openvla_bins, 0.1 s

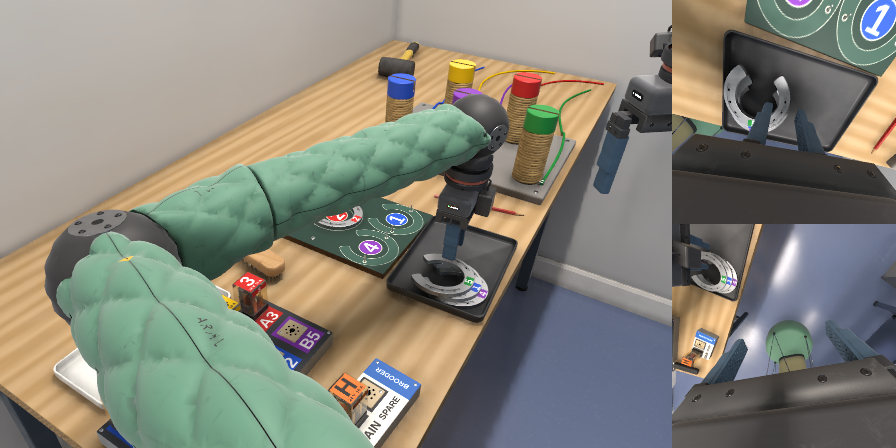R 376 -55 642, -1 81 59, 99 -7 12, 110. L 189 33 867, -2 81 59, 45 -52 73, 33. Camera 592, 1 -81 -59

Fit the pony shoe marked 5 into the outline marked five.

128 128 128 128 128 128 255 128 128 128 128 128 128 76
